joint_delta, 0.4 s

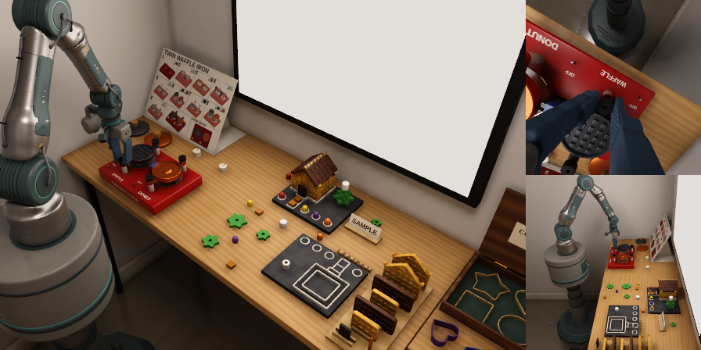R joints -32 30 127 0 24 15, 385 225 102, -1 0 -100, -30 95 0, 24. Torso joints 271. Base. Camera -185 -1105 1139, 53 56 -63, 73 -68 0

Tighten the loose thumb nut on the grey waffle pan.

R500502497501502511515 B500500500
